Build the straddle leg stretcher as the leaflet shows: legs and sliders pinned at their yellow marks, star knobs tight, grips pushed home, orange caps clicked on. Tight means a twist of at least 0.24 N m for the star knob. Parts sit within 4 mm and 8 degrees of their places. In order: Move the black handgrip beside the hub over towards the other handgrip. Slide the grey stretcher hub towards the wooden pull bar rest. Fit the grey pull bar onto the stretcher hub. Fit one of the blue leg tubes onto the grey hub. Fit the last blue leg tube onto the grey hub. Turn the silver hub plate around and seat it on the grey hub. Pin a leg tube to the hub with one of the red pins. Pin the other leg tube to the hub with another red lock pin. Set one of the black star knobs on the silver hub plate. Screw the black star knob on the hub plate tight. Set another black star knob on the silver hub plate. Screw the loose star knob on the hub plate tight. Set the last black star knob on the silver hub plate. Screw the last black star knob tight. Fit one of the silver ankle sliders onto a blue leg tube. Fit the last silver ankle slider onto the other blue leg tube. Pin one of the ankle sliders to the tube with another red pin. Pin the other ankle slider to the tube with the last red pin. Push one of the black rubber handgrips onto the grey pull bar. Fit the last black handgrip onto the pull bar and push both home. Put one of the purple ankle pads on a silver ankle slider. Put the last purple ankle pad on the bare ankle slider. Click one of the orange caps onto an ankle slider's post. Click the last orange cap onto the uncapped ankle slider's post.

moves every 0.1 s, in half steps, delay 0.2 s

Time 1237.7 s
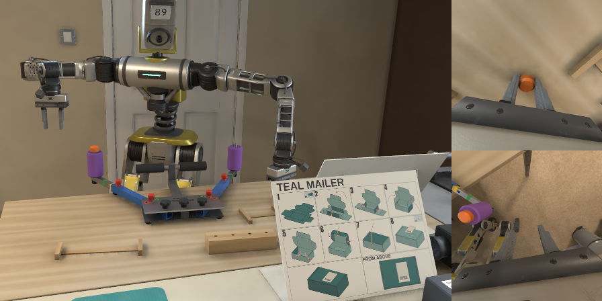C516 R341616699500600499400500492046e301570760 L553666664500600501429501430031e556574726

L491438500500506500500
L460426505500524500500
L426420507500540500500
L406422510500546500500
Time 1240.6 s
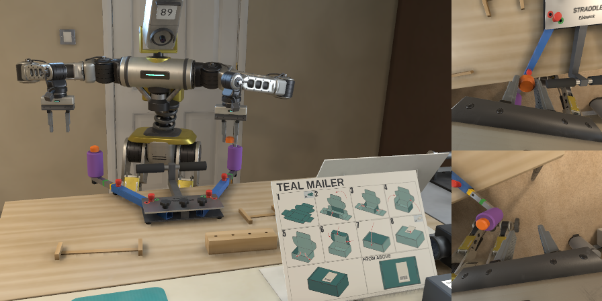C516 R353616686500600499403500476046e305570735 L510616681500600500400500503031e559573737

R502500499 B500500574
B500500578
B500500580
B500500581
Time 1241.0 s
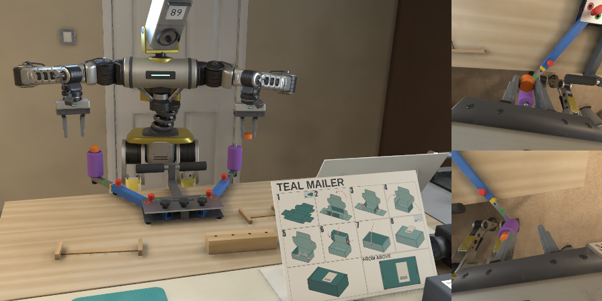C516 R370616672500600499409500458046e312570715 L526616697500600500401500483031e563573758

B500500581
B500500580
B500500577
B500500573
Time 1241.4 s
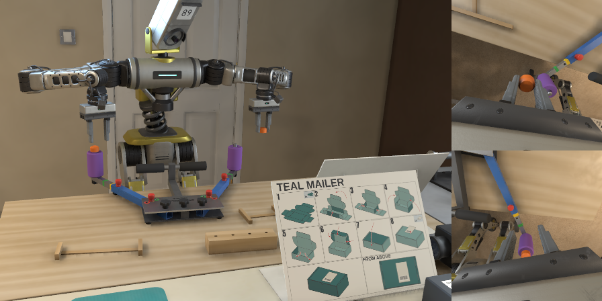C516 R399616659501600499424500435046e335570682 L542616725500600500410500457031e560573798

B500500568
R499500498499500498500 B500500563
B500500556
R498500501 B500500548
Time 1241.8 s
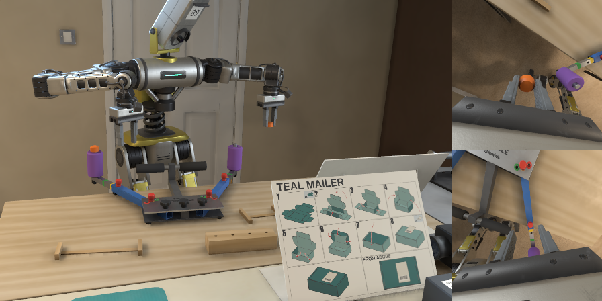C516 R424616655501600499439500420046e355570663 L549616750501600500421500439031e552573824

R498500501 B500500539
L499500498 B500500530
B500500521
B500500511
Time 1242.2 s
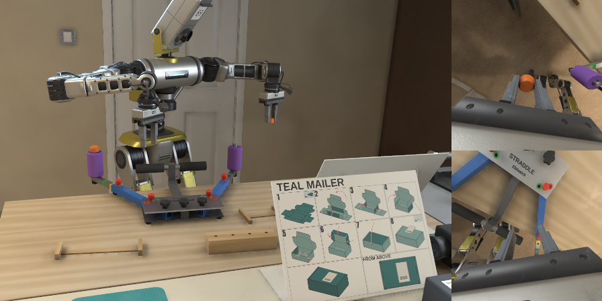C516 R439616655502600499451500413046e368570655 L550616766501600500430500428031e544573838

R497500499 L499500498501502502500
hold
L500500500500500500500
hold
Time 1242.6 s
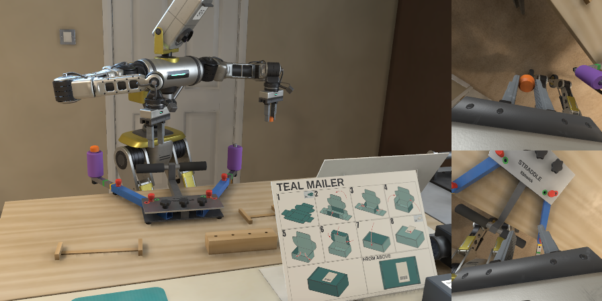C516 R442616655502600499453500412046e370570654 L550617769500600500432500427031e543574840

hold
hold
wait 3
R508512490500508500500 L492500486500506500500
R520528477500520500496 L479500468500514500500
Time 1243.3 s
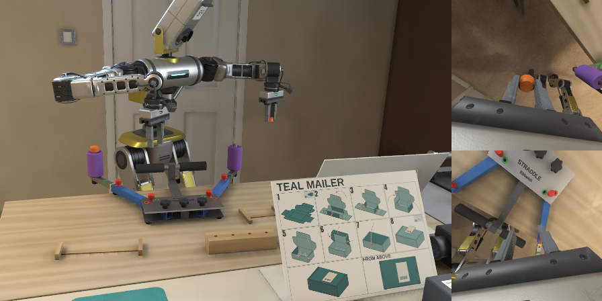C516 R442616655502600499453500412046e370570654 L550617769500600500432500427031e543573840

R541550459500536500500 L460500441500524500500
R556568444503550501491 L446502419500532500500
R562580434503558501500 L435504406500540500500
R565584431500562500500 L430504400500542500500e527516382
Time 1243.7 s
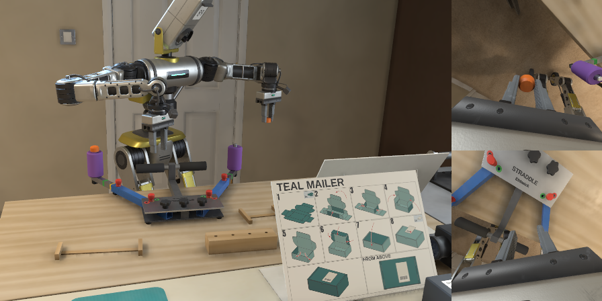C516 R447621650501600499441500419042e374572652 L546616762500600500425500434031e546576833

R563584432498562501500 L429504398498542501500e519490377
R559576436500556500500 L430506400498542501500e508486378
R546558452500542500500 L430510400498544501500e497490378
R530536469497528499497 L431514402498542501500e486490383
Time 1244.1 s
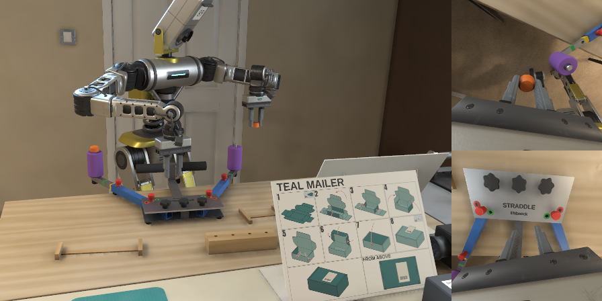C516 R462641634500600501410500457032e394582648 L530618738500600500407500463031e553578801

R513516485497514499500 L437524410500540500500e478496394
R505504496 L445534422498536501500e474508413
L468534453498522501500e483514453
L491524484498508501500
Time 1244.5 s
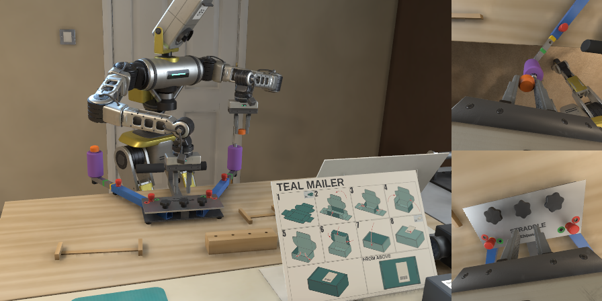C516 R468648629500600500403500474029e399583648 L517621720500600501400500490031e550577782

R500498500 L501514502
hold
hold
L502500499
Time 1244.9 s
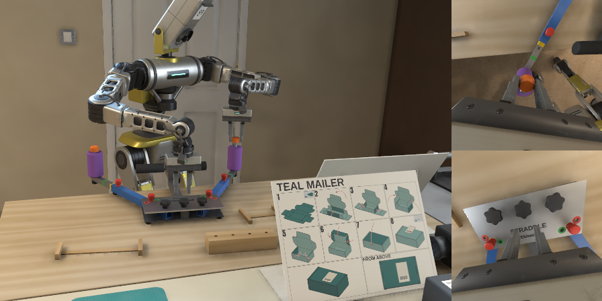C516 R468648629500600500403500474029e399584648 L513626714500600500400500501031e548579776

hold
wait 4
R498500501
hold
hold
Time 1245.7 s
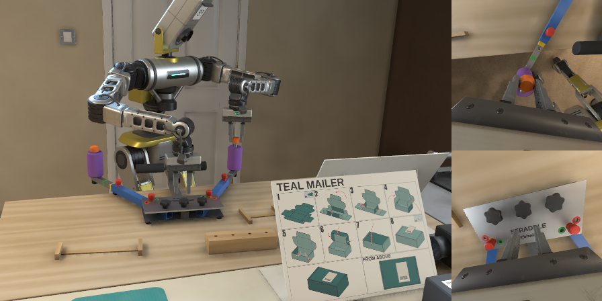C516 R468648628500600500403500474029e399584648 L513626714500600500400500500031e548579776

hold
R500506500 L499500507
R500512500 L500498513
R502520499 L499498527
R501526497500502500500 L499500536
